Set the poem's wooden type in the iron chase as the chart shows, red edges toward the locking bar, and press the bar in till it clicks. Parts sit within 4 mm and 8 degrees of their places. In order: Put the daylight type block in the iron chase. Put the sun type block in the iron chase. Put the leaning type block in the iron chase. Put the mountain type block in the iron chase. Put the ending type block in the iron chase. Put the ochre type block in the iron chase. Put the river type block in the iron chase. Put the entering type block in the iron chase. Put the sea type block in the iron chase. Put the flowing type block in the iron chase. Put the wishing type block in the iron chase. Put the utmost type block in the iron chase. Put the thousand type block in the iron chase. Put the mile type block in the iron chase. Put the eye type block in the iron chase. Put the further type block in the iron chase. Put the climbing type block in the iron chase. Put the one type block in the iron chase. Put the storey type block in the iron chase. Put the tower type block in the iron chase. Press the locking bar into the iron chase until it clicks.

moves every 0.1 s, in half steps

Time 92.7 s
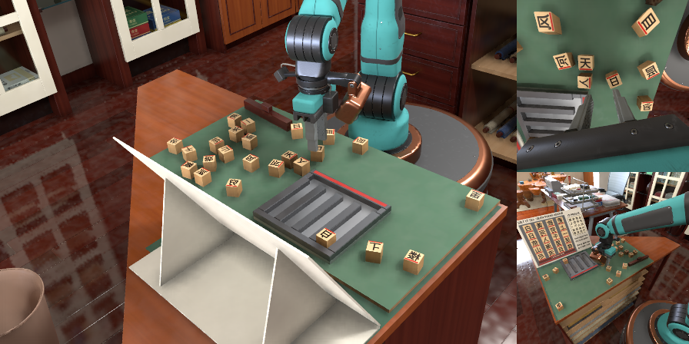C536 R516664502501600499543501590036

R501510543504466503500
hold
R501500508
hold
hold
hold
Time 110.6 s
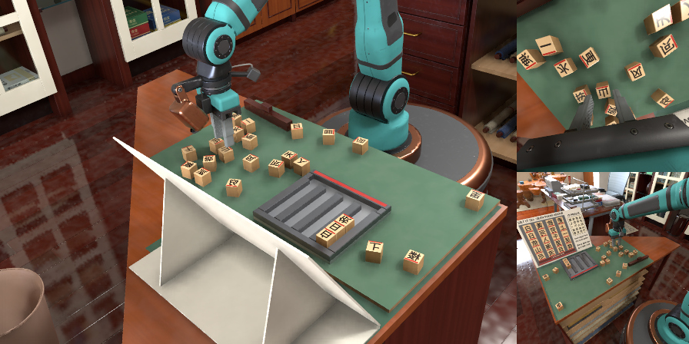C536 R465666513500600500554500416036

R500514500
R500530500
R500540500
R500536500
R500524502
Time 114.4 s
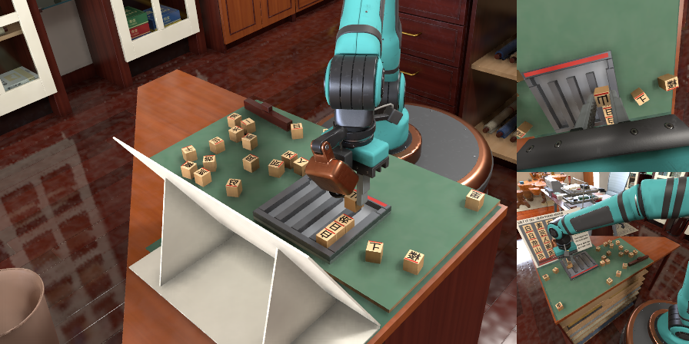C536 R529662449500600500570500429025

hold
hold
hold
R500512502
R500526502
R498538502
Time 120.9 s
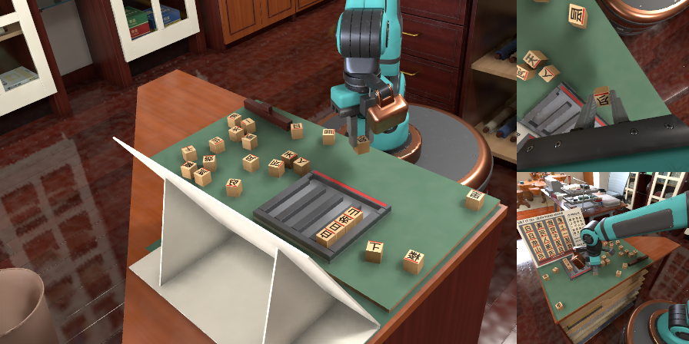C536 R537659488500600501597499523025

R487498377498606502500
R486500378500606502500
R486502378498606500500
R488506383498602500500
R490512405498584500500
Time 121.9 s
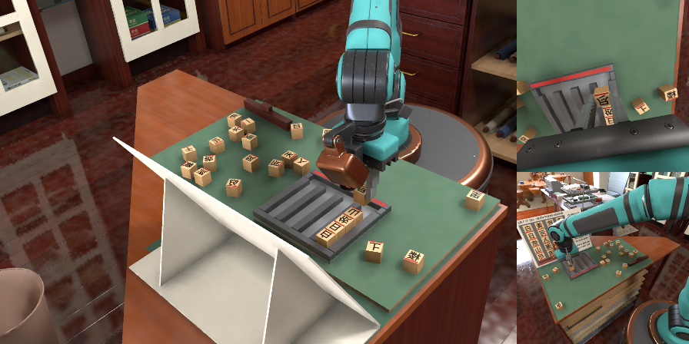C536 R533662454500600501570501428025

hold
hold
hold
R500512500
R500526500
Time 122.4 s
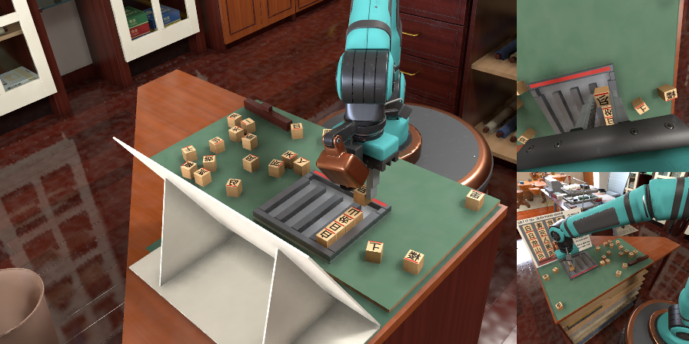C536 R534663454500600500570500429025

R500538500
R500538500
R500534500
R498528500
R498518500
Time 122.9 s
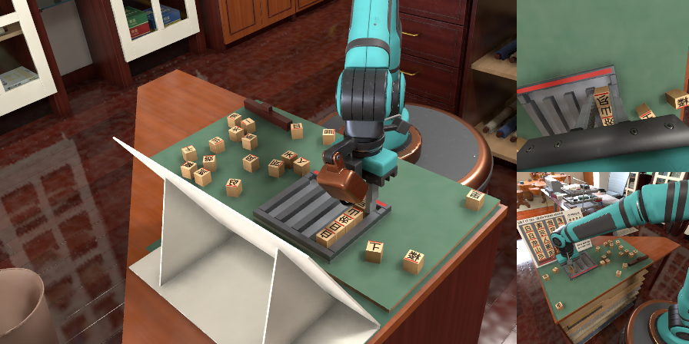C536 R533671453500600500570500429025

R500508500500498500515
R500500502500498500511
hold
hold
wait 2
R500484500
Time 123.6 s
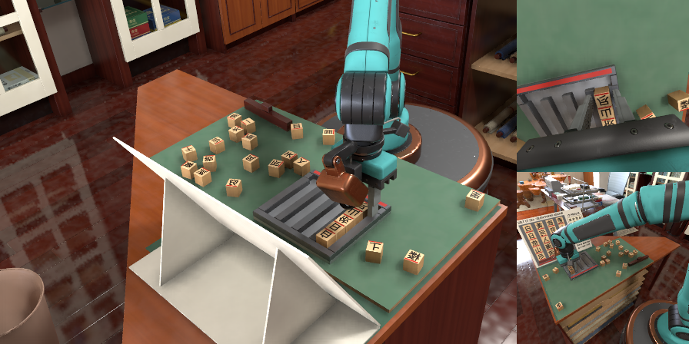C536 R533672453500600500571500429036

R498472502
R486458510498492502500
R468454521498480502500
R431462542495460503500
R396474559495440503500
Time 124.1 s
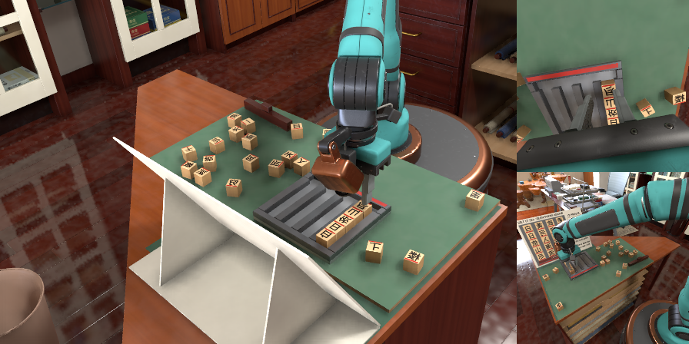C536 R529665455500600499577500436036

R372486571493426503500
R363492576493420503500
R362496578493418503500
R362496580493418503500
R360498580491418503500
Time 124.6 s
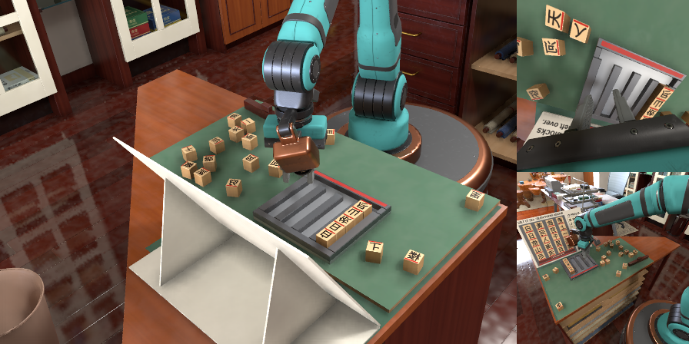C536 R502663470500600494599499486036

R360498578491418503500
R360498578492418501500
R362498578492418499500
R360498580494418499500
R360498580494418497500
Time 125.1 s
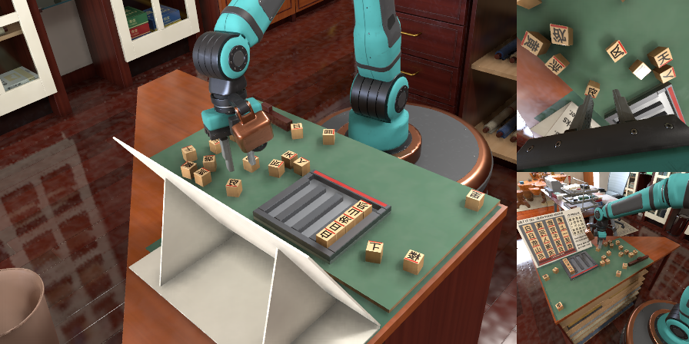C536 R473664485506599489591499542036

R360500578494418497500
R367504575494422497500
R391510562496436497500
R422514545498454498500
R458512526500474498500
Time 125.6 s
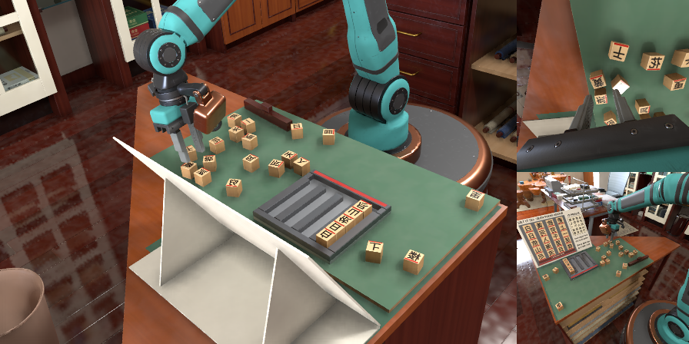C536 R449665498513599489561500579036

R480506511500488500500
R495500503
hold
hold
R500512500
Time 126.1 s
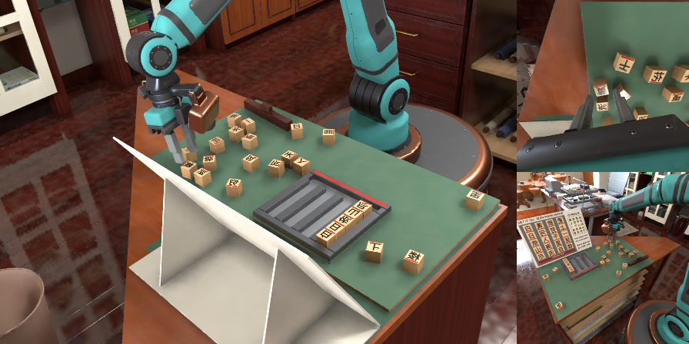C536 R446666500515598491554500584036

R498528500
R498536500
R500534500
R502522500
R502514500
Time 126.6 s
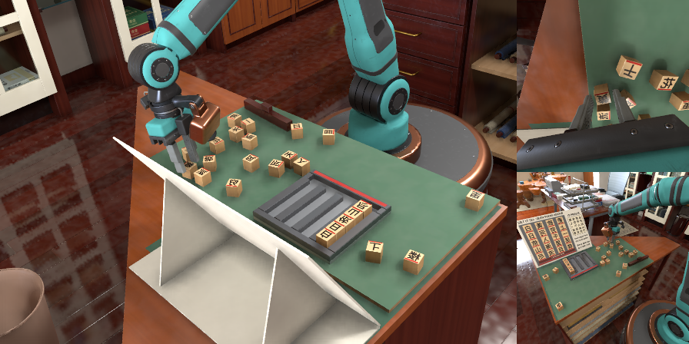C536 R445672500515598491554500584036

hold
hold
hold
R502498502500500500464
hold
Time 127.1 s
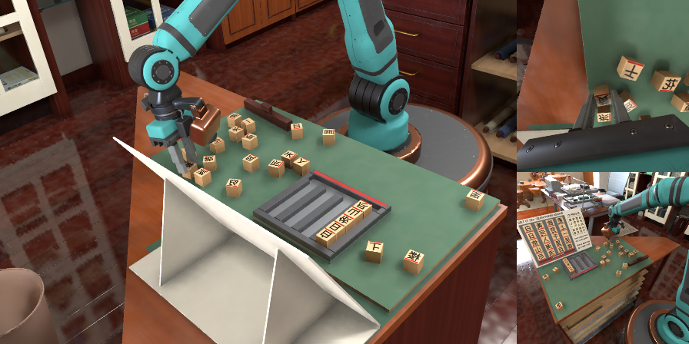C536 R445673500515599491554500584025

hold
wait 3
R502486502
R502472502
R500450500
R502436498500502500500
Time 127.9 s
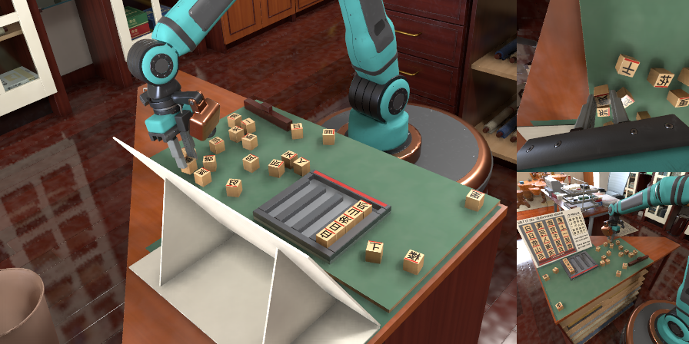C536 R445669500514599491554500584025

R512434490500510500500
R528442476500522500500
R559458448500546500500
R585472424500570500500
R606484405500586500500
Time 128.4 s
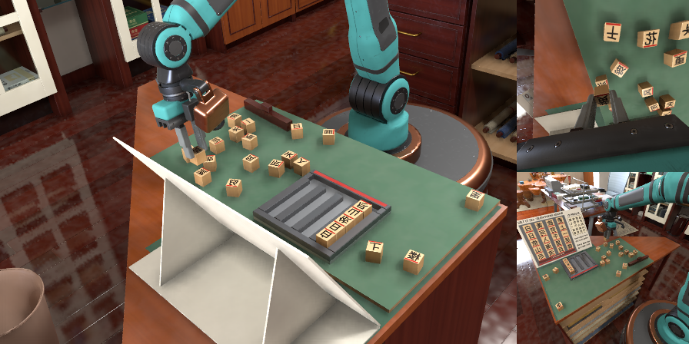C536 R455659491511599488575499566025

R613492400498592500500
R615496396498594500500
R615496396496594499500
R615498396498594500500
R615498396498594500500
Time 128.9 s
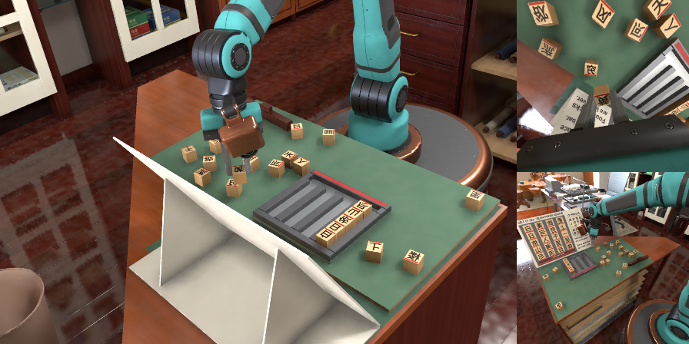C536 R478659470501599484600500505025

R615498396498594500500
R615498396498594502500
R615502396498594502500
R610506402498592500500
R591512419498576500500
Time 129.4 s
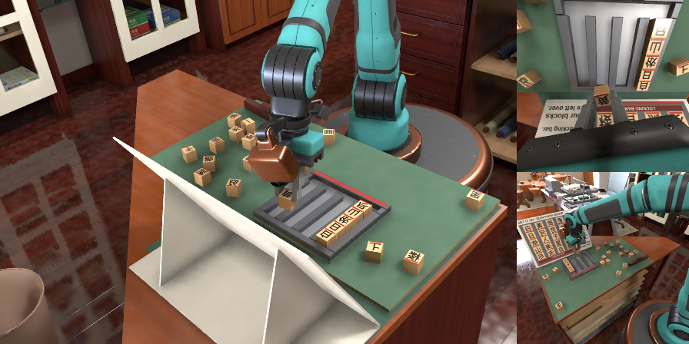C536 R499659451491599486585501448025

R565516443498554500500
R537512469498530500500
R516504488
hold
hold
hold
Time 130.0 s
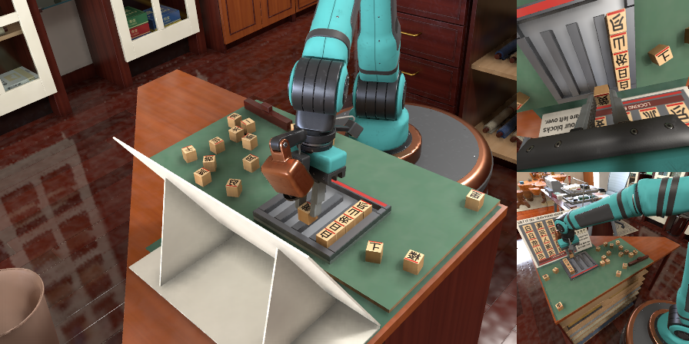C536 R507662443488599488570500429025

R500512502
R500526500
R500536500
R498536500
R498532500
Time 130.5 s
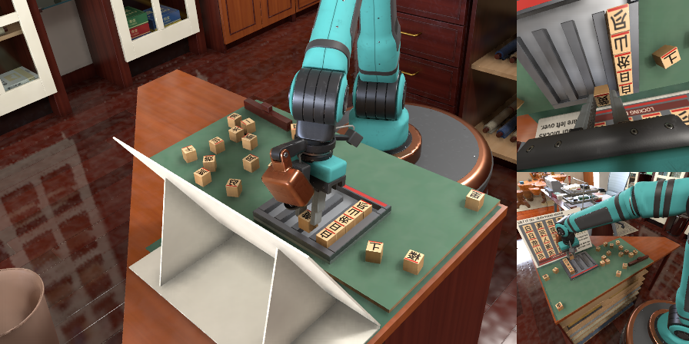C536 R507667443488599488570500429025

R498526500
R498518500
R500508500500500500514
R500502502500500500511
hold
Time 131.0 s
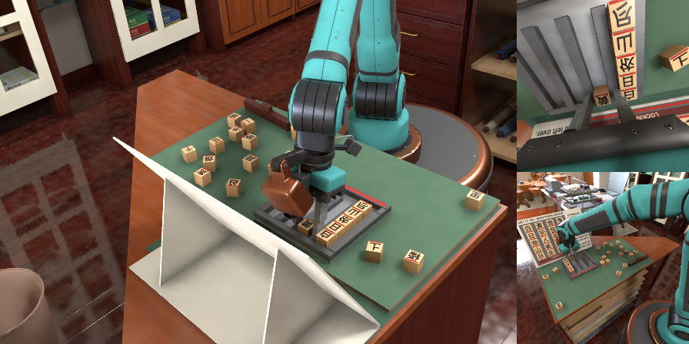C536 R507671442488599488570500429036

hold
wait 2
R502484502
R499470504500502500500
R498456516500510500500
R493454535500524498500
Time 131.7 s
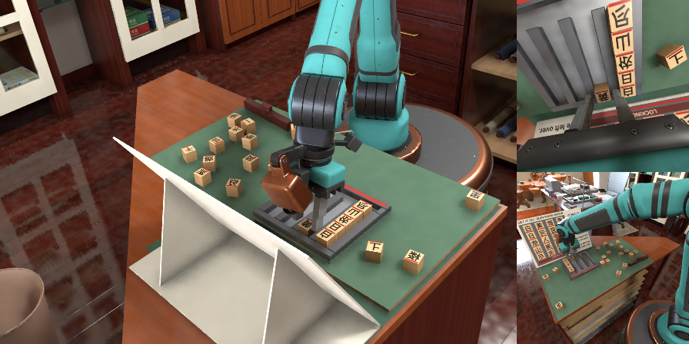C536 R507668443488599488569500428036

R483464572503550494500
R476476606505572491495
R468488631506590489500
R468492639504596488500
R466496642504598488500
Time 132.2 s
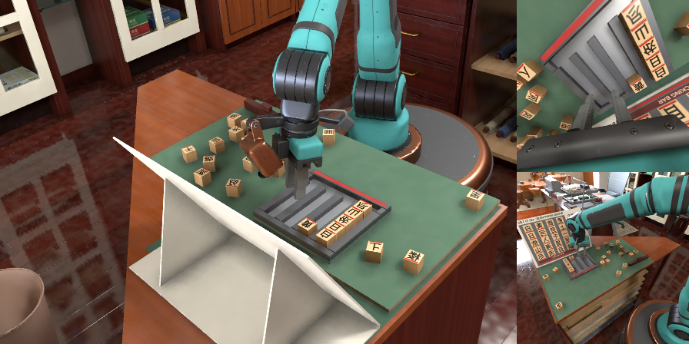C536 R502664462490599496528499404031

R468496643502598486500
R468500643500598486500
R469504637500594488500
R474510613500578490500
R482514580499556494500
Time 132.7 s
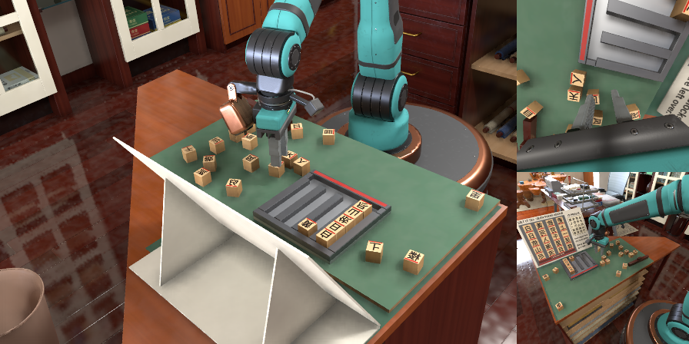C536 R495664488498600500467499405031

R489512545501532496500
hold
R499500508
R501498504500500500500
hold
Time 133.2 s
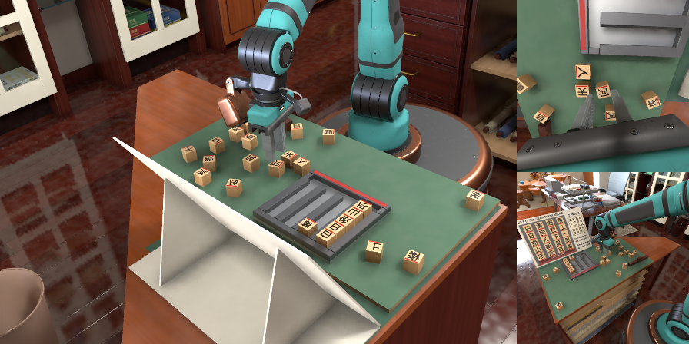C536 R494666495500600500450500414031

hold
R500514500
R498528500500498500500
R498538500
R498536500
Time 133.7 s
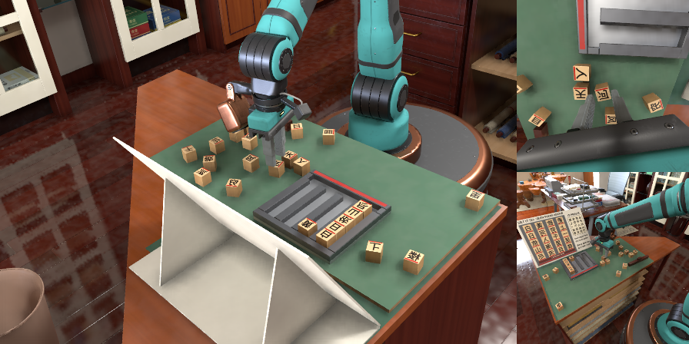C536 R493670495500600500450500413031

R502524502
R502514502
hold
hold
hold
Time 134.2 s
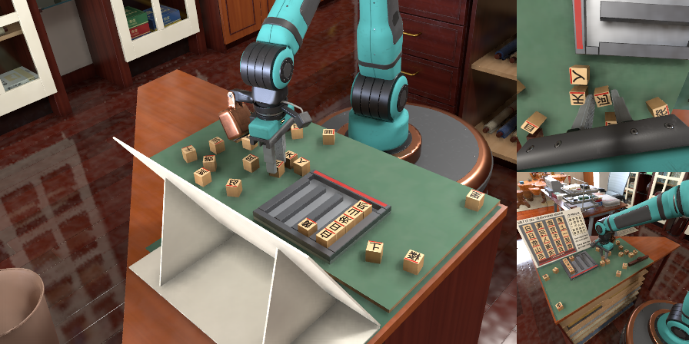C536 R493673495500600500451500413031

R500498502500500500469
hold
hold
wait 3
R500486502
R502472502
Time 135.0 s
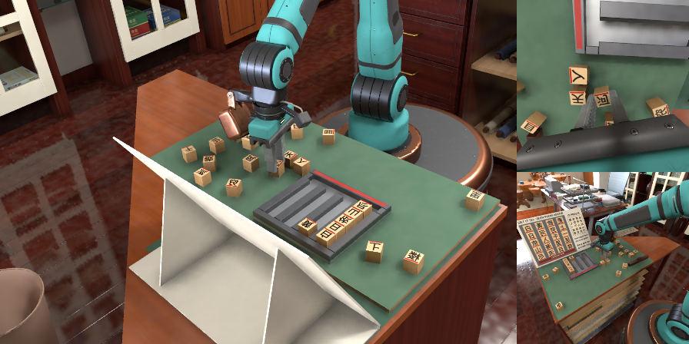C536 R493673495500600500451500413025

R502450502
R502438498500498500500
R506434489500490500500
R512442472500476500500
R524458439500452500500
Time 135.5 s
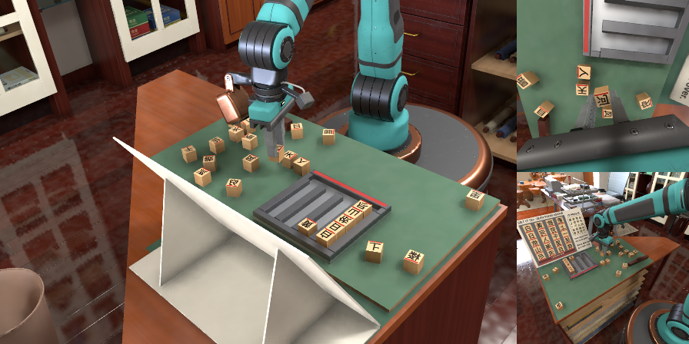C536 R494661493500600500457500410025

R536472408500428500500
R544486387500412500500
R549492378498404500500
R550496376498404500500
R550498376498402498500
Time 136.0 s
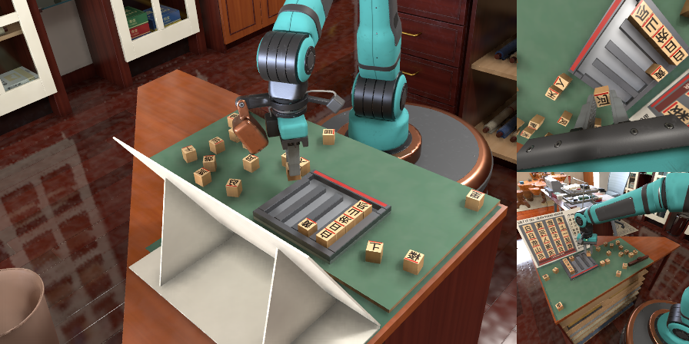C536 R503659469500600501518501402025

R550502376498404498500
R549508382498406498500
R539514405498424500500
R529516432498444500500
R516512464498470500500
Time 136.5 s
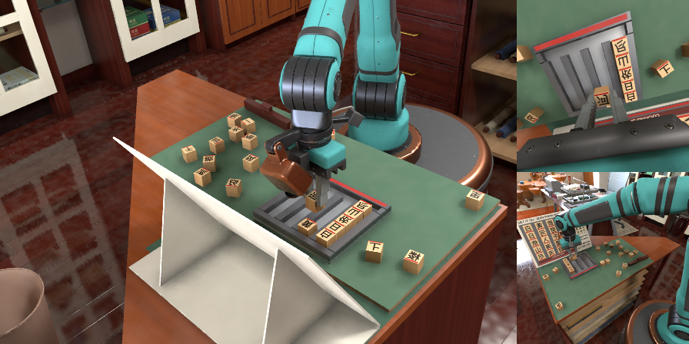C536 R511662449500600501567501426025

R506504485498486500500
hold
hold
hold
R500512502
R500526502
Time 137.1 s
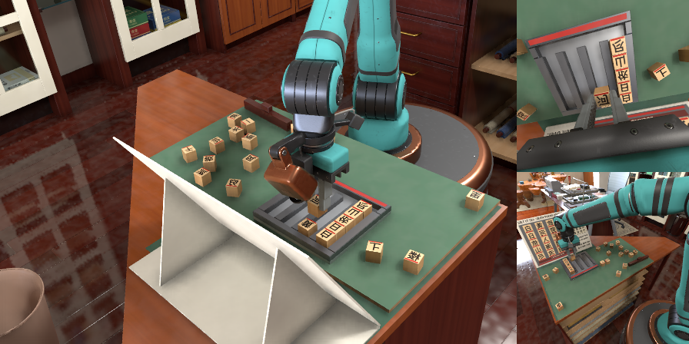C536 R512662448500600500570500429025

R500538500
R498538500
R498534500
R498526500
R498516502
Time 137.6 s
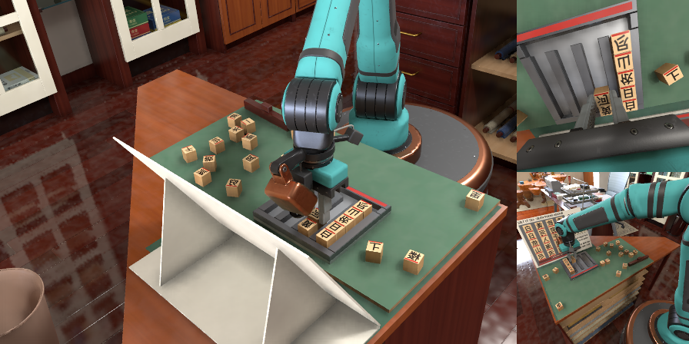C536 R511670447500600500570500429025

R500508500500500500514
R500502502500500500511
hold
R500496502
hold
hold
